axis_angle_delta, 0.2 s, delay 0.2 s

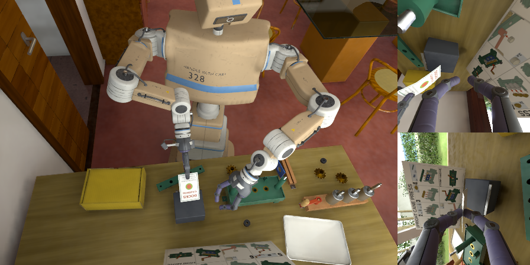R 476 -45 182, 75 23 -62, -59 -18 -79, 0, tips 0 -8 145, 0 4 145. L 568 89 185, 39 -48 -79, 82 56 6, 14, tips 0 16 146, 0 -15 147. Base. Camera 864 6 1047, -56 -3 -82, -12 99 5

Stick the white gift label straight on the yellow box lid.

right position: 1.4 2.0 1.6; rotation: 0.04 -0.07 1.00 10.0; thumb: 0.0 1.0 -0.5; index: 0.0 -1.2 -0.5
left position: -4.8 -0.7 -1.2; rotation: 0.73 0.67 -0.08 8.3; gripper: 1.4; thumb: 0.0 0.0 0.0; index: 0.0 -0.1 0.0
base: 0.0 0.0 0.0
